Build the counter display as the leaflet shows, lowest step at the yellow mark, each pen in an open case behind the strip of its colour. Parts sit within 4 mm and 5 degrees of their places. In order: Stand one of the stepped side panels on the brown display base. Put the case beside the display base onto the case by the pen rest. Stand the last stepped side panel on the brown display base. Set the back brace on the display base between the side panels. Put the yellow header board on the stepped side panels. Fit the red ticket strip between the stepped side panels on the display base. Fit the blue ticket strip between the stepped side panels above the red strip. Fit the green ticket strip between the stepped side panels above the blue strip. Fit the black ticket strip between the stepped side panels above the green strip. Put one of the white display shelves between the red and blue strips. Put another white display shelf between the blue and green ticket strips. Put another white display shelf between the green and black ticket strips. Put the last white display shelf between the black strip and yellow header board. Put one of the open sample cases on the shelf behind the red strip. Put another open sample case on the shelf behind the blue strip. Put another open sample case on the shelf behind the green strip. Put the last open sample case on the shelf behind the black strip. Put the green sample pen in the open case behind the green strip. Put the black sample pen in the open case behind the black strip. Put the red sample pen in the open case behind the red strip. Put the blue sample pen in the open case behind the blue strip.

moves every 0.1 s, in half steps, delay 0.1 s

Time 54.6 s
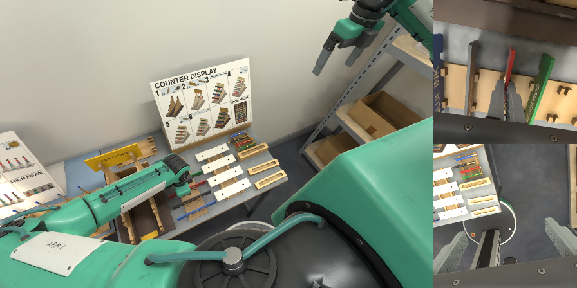C556 R588583374500600499592500539110e672567377 L476693318500600500456501590003e422596254

L501466498
L498432495
L492408485
L483402471
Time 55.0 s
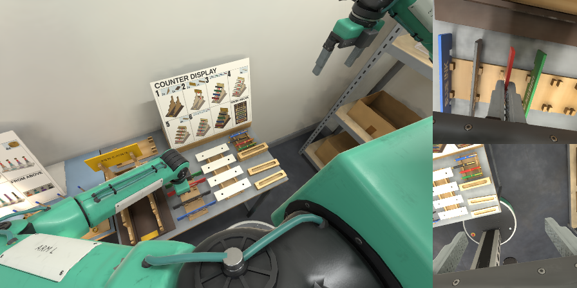C556 R588583374500600499592500539110e672567377 L476683317500600500456500590003e420593253

L467412450e472434444
L451432431
L442462418
L437486411
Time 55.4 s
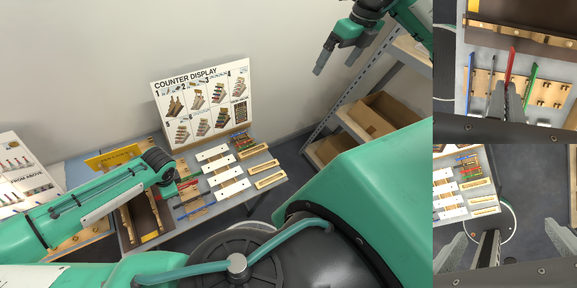C556 R588583374500600499592500539110e672567377 L468667306500600500456500590003e414580240

L436504408
L436514408
L437526411
L441536417
